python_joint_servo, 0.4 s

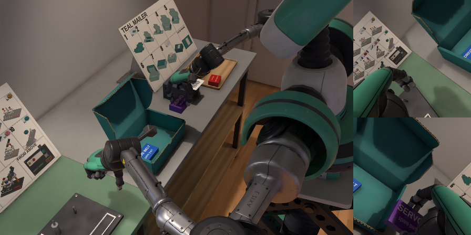R joints 85 49 -83 128 43 -86 79, 469 -92 878, 0 -1 -100, 100 0 0, 43, tips 16 17 124, 24 75 126, 7 74 125, -10 42 56, -22 42 51. L joints 50 90 -46 123 72 -50 24, 475 315 885, -1 -1 -100, -97 26 0, 56, tips 15 -12 125, 23 -83 125, 6 -82 125, -9 -40 65, -22 -39 59. Torso joints 203. Base. Camera 12 793 1635, 36 -68 -64, -89 -46 -1
right.servo_j([1.475, 0.847, -1.444, 2.228, 0.748, -1.493, 1.375])
right.gripper.move(0.043)
right.move_thumb(0.016, 0.017, 0.124)
right.move_index(0.024, 0.075, 0.126)
right.move_middle(0.007, 0.074, 0.125)
right.move_ring(-0.010, 0.042, 0.056)
right.move_little(-0.022, 0.042, 0.051)
left.servo_j([0.869, 1.569, -0.810, 2.149, 1.263, -0.870, 0.427])
left.gripper.move(0.056)
left.move_thumb(0.015, -0.012, 0.125)
left.move_index(0.023, -0.083, 0.125)
left.move_middle(0.006, -0.082, 0.125)
left.move_ring(-0.009, -0.040, 0.065)
left.move_little(-0.022, -0.039, 0.059)
torso.move(0.203)
base.move(0.000, 0.000, 0.000)

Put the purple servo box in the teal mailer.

right.servo_j([1.455, 0.542, -1.500, 1.970, 0.672, -1.500, 1.430])
right.gripper.move(0.028)
right.move_thumb(0.017, 0.039, 0.119)
right.move_index(0.023, 0.063, 0.124)
right.move_middle(0.006, 0.063, 0.122)
right.move_ring(-0.011, 0.042, 0.056)
left.servo_j([0.868, 1.566, -0.811, 2.147, 1.261, -0.870, 0.427])
left.move_index(0.023, -0.083, 0.126)
left.move_little(-0.021, -0.039, 0.060)
